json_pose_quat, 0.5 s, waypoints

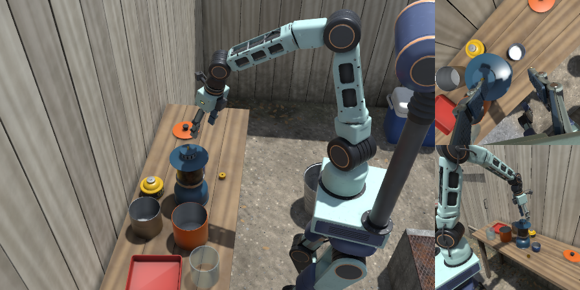R 517 -55 324, 25 -9 -96, -37 -93 -1, 82. Base. Camera 147 981 1236, 22 -71 -67, -96 -29 -1
{"arm": {"position": [0.517, -0.055, 0.324], "rotation": [0.020, 0.973, -0.189, 0.133], "gripper": 0.082}, "base": [0.000, 0.000, 0.000]}

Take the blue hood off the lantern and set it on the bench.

{"arm": {"position": [0.548, -0.001, 0.315], "rotation": [0.027, 0.966, -0.130, 0.220]}}
